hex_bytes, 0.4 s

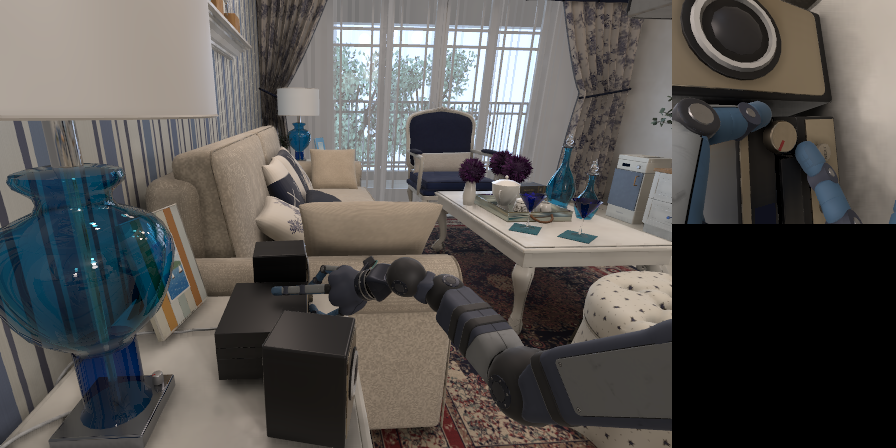R -47 401 730, -70 46 54, 4 79 -62, 31, tips 0 -24 147, 113 0 131, 1 23 147, -112 0 132. Base. Camera 1033, 0 30 95, 100 -1 0

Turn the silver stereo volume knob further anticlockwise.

8C580066F81D7E880DBA78007CF8008098007F280082C7FE800800800800800800
